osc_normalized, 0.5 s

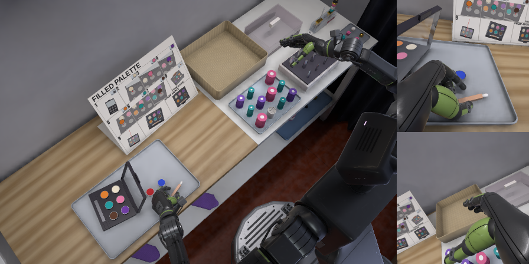R 504 -305 295, 41 75 -52, 86 -51 -7, 96, tips 15 -12 123, 21 106 124, 4 106 125, -13 107 122, -28 104 102. L 456 323 28, 18 -67 -72, -96 -26 0, 13, tips 15 -27 124, 15 -66 125, 6 -43 75, -10 -40 66, -22 -39 59. Base. Camera 72 558 1378, 33 -32 -89, -67 -74 1

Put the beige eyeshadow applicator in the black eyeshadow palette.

[0.000, 0.000, 0.000, 0.000, 0.000, 0.000, -1.00, 0.000, 0.000, 0.000, 0.000, 0.000, 0.000, 0.000, 0.000, 0.000, 0.000, 0.000, 0.000, 0.000, 0.000, 0.000, 0.004, 0.006, -0.013, 0.000, 0.000, 0.000, 0.74, 0.000, 0.000, 0.000, 0.000, 0.000, 0.000, 0.000, 0.000, 0.000, 0.000, 0.000, 0.000, 0.000, 0.000, 0.000, 0.000, 0.000, 0.000]
